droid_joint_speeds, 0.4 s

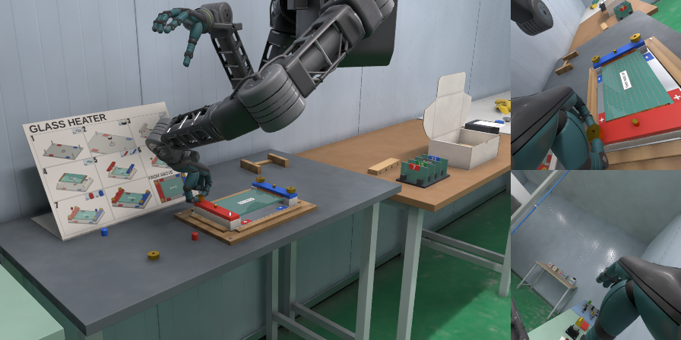R joints 10 6 -27 141 28 -64 -6, 419 41 449, 46 54 -70, 44 54 71, 96, tips 15 -12 123, 21 106 124, 4 106 125, -13 107 122. L joints 54 31 -90 86 99 -64 -87, 383 52 50, 0 1 -100, 66 75 0, 9, tips 18 -30 106, 18 -63 108, 7 -45 63, -10 -43 56. Torso joints 526. Base. Camera 528 1296 546, -22 -92 -31, -97 23 0

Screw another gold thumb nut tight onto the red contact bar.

[0.00, 0.00, 0.00, 0.00, 0.00, 0.00, 0.00, 0.00, 0.000, 0.000, 0.000, 0.000, 0.000, 0.000, 0.000, 0.000, 0.000, 0.000, 0.000, 0.000, 0.26, -0.61, -0.36, -0.48, -0.12, -0.96, -1.54, 1.00, 0.000, 0.000, 0.000, 0.000, 0.000, 0.000, 0.000, 0.000, 0.000, 0.000, 0.000, 0.000, 0.001, 0.000, 0.000, 0.000]
